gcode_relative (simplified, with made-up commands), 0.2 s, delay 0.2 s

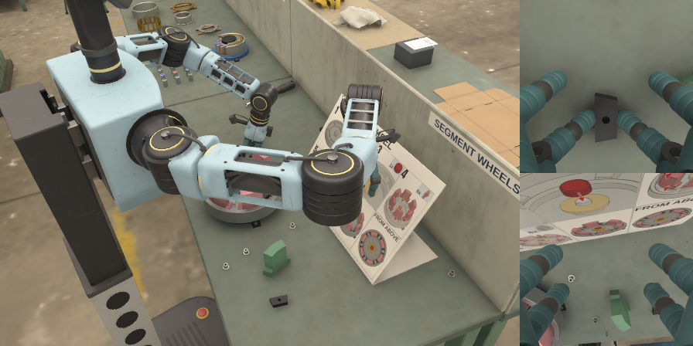R 472 -282 206, 0 -1 -100, -35 -94 0, 66, tips 19 -41 131, 19 41 131, -19 41 131, -19 -41 131. L 448 173 20, -18 20 -96, 73 69 0, 63, tips 19 40 131, 19 -39 131, -19 -16 131, -19 16 131. Base. Camera -107 -832 919, 38 66 -65, 83 -55 -7

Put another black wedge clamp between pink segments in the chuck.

T1 G91 G1 X0.0 Y0.0 Z0.0 A0.0 B0.0 C0.0 S65.7
T2 G91 G1 X-5.1 Y-4.4 Z37.4 A0.0 B0.0 C0.0 S63.6
